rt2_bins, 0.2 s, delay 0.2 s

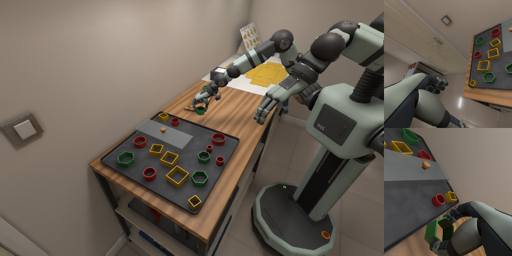R 545 -425 960, 1 0 -100, 84 -55 1, 39, tips 13 12 104, 20 64 105, 5 64 105, -8 34 50. L 519 40 1225, 0 0 -100, -100 0 0, 81, tips 13 10 103, 18 -89 104, 3 -89 105, -11 -90 102. Base. Camera 894 395 1547, -27 -73 -63, -94 35 0

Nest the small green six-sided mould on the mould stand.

0 110 95 128 128 128 111 177 128 128 128 128 128 128 128 128 128 128 128 128 128 128 128 128 128 128 0 128 128 128 128 128 128 128 128 128 128 128 128 128 128 128
